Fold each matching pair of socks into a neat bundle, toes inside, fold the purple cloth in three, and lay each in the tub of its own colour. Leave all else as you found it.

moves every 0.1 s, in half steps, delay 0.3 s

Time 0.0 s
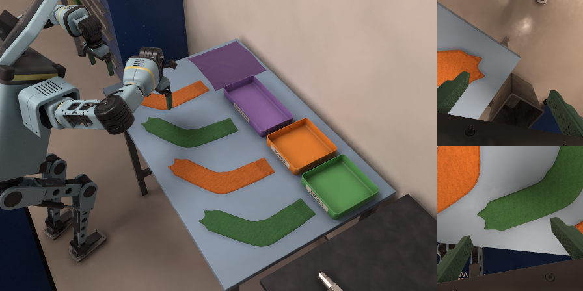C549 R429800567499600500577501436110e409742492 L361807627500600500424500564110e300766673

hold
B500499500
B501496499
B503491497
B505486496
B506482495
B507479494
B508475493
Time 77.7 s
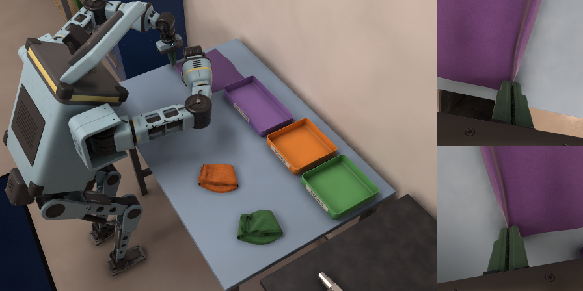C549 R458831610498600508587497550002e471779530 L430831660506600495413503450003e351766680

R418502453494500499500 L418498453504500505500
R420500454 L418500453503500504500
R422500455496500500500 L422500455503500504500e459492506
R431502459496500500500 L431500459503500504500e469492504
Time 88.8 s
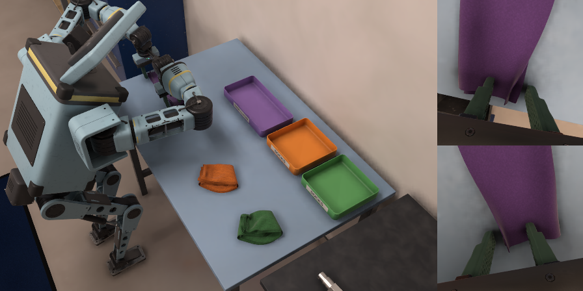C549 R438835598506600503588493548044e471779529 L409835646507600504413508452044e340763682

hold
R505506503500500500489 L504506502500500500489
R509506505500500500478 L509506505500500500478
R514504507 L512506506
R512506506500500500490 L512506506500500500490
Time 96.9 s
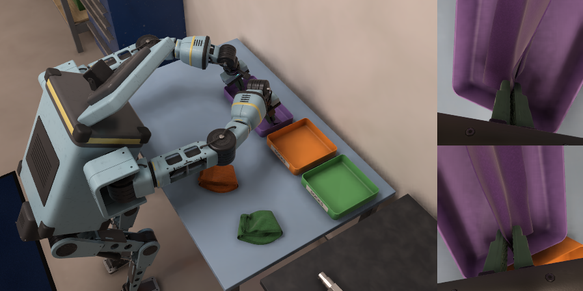C549 R539830564527595515582469548013e492777485 L511829612527595515418531452004e419770609

hold
hold
hold
R486472493 L487470491
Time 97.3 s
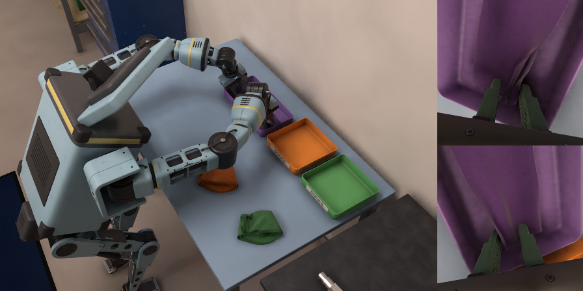C549 R538831562525596515583471548025e492778484 L510830611525596515417529452027e419770610

R473444486498498499500 L473440483500498500500
R473424483496490500500 L470422484497490501500e479448518
R474422484492482503506e503456486 L473422486492482503506e484450505
R466434478489474503500e505458478 L464436479489476503500
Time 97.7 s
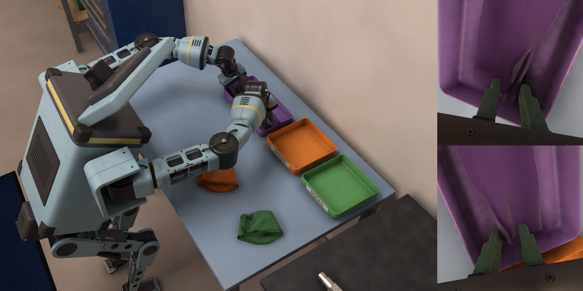C549 R535825561526596515582471549025e493775481 L507824609525596515418529452027e417766612

R453454469488468505512e509470469 L448456471488472505512
R441476462488464505500 L434478466488470505500
R437488460488464505512 L433488465489468503511
R436496458488466505500 L431496464488468505500
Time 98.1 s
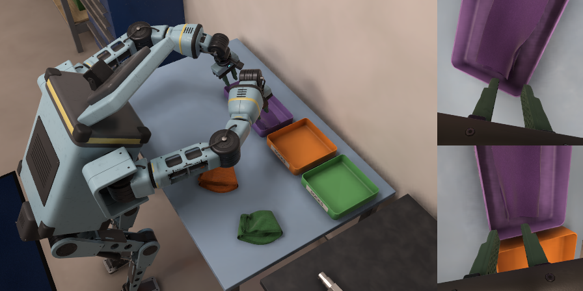C549 R527811556521597512572476565043e495767476 L498810605521597512427524436045e412757616

R435498457488466505511 L429500463490470506512
R435500457488464505500 L429500463490470506500
R434500459490464506512e505496464 L427500462490468506511
R434500459490464506500e504496466 L429500463492468507500
